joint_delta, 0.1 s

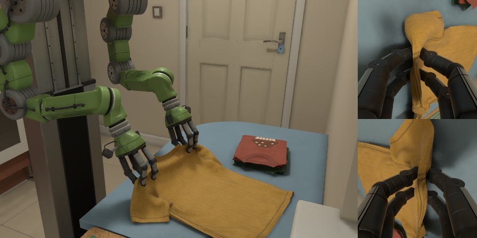R joints -14 -42 34 110 150 87 -12, 406 -134 72, 50 5 -86, -87 0 -50, 0, tips 20 -1 145, 18 9 149, -18 6 148, -18 -10 148. L joints -21 -45 42 104 147 85 -4, 406 107 72, 50 -5 -86, 86 1 50, 0, tips 19 5 148, 18 -10 148, -18 -8 148, -18 4 147. Torso joints 727. Base. Camera 930 -765 574, -51 78 -36, 84 55 0

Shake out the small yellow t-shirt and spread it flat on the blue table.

R487479475511509457533500t499525484i500456469m500459469r500542471 L484479475513505462536500t499470481i500542470m500541471r500462471
